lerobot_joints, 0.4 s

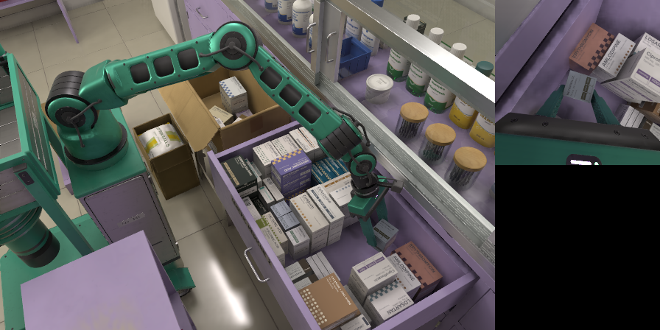R joints 21 70 -39 70 -26 21 -130, 875 -615 606, 15 -34 -93, -91 -41 0, 63. Camera 357 -996 1617, 23 60 -77, 89 -44 -8
{"j1.pos": 21.4, "j2.pos": 69.9, "j3.pos": -38.8, "j4.pos": 70.1, "j5.pos": -25.9, "j6.pos": 21.5, "j7.pos": -130.1, "grip.pos": 49}

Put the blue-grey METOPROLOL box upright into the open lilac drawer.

{"j1.pos": 22.0, "j2.pos": 74.3, "j3.pos": -37.8, "j4.pos": 68.2, "j5.pos": -24.6, "j6.pos": 18.9, "j7.pos": -129.1, "grip.pos": 47}
